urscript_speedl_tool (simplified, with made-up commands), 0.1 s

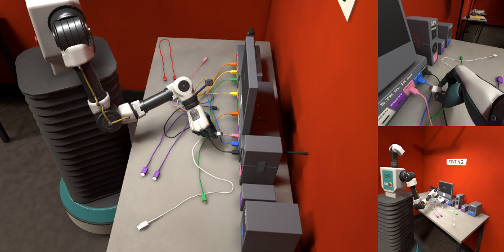R 100 1024 910, 56 83 2, 3 0 -100, 5, tips 15 33 124, 15 61 125, 7 45 63, -10 42 56, -22 42 51. Base. Camera 1089, 0 73 68, 100 0 0

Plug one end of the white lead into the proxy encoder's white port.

speedl(in_tool([0.003, -0.006, 0.005, 0.00, 0.00, 0.00]), a=5)
rq_move(255)
set_thumb([0.000, 0.000, 0.000])
set_index([0.000, 0.000, 0.000])
set_middle([0.000, 0.000, 0.000])
set_ring([0.000, 0.000, 0.000])
set_little([0.000, 0.000, 0.000])
set_base([0.164, 0.216, -0.15])
